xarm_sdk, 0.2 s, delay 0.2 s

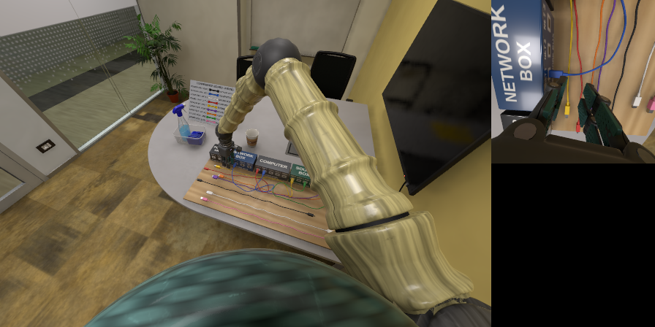R 831 -16 102, 0 -1 -100, -76 65 0, 31. Camera 128 -12 887, 65 -10 -75, -15 -99 0
arm.set_servo_cartesian([830.9, -16.2, 102.3, -179.7, -0.6, -130.5])
arm.set_gripper_position(236)

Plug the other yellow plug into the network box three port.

arm.set_servo_cartesian([867.1, 33.5, 67.1, -179.5, 0.2, -120.0])
